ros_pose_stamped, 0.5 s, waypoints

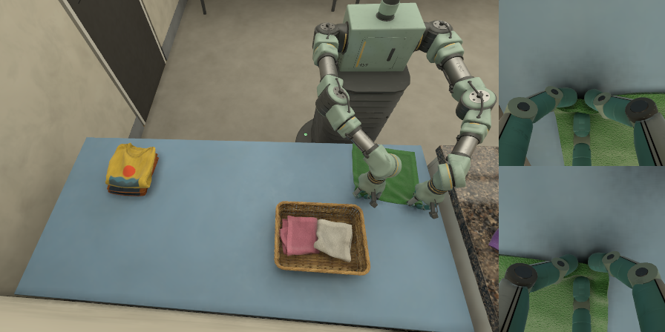R 627 -53 816, 0 0 -100, -59 -81 0, 16, tips 0 -14 147, 14 8 147, -15 9 146. L 658 142 816, 0 0 -100, 37 -93 0, 14, tips 0 12 147, 13 -7 147, -16 -9 146. Base. Camera 1088 -409 1835, -49 -10 -87, -8 99 -7
right_pose: {position: {x: 0.6272, y: -0.0526, z: 0.8160}, orientation: {x: -0.951, y: 0.309, z: 0.000, w: 0.001}}
right_gripper: {position: 0.0156}
right_thumb: {thumb_x: 0.0000, thumb_y: -0.0136, thumb_z: 0.1472}
right_index: {index_x: 0.0141, index_y: 0.0081, index_z: 0.1471}
right_middle: {middle_x: -0.0154, middle_y: 0.0085, middle_z: 0.1461}
left_pose: {position: {x: 0.6576, y: 0.1415, z: 0.8156}, orientation: {x: 0.982, y: 0.188, z: 0.001, w: 0.002}}
left_gripper: {position: 0.0140}
left_thumb: {thumb_x: 0.0000, thumb_y: 0.0120, thumb_z: 0.1466}
left_index: {index_x: 0.0125, index_y: -0.0073, index_z: 0.1467}
left_middle: {middle_x: -0.0160, middle_y: -0.0093, middle_z: 0.1457}
base: {forward: 0.0000, left: 0.0000, turn_left: 0.000}

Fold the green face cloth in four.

right_pose: {position: {x: 0.6286, y: -0.0531, z: 0.8127}, orientation: {x: -0.951, y: 0.309, z: -0.001, w: 0.000}}
right_gripper: {position: 0.0000}
right_thumb: {thumb_x: 0.0000, thumb_y: -0.0055, thumb_z: 0.1467}
right_index: {index_x: 0.0059, index_y: 0.0038, index_z: 0.1463}
right_middle: {middle_x: -0.0105, middle_y: 0.0060, middle_z: 0.1462}
left_pose: {position: {x: 0.6588, y: 0.1415, z: 0.8123}, orientation: {x: 0.982, y: 0.188, z: 0.002, w: 0.002}}
left_gripper: {position: 0.0000}
left_thumb: {thumb_x: 0.0000, thumb_y: 0.0056, thumb_z: 0.1466}
left_index: {index_x: 0.0053, index_y: -0.0028, index_z: 0.1468}
left_middle: {middle_x: -0.0116, middle_y: -0.0065, middle_z: 0.1467}
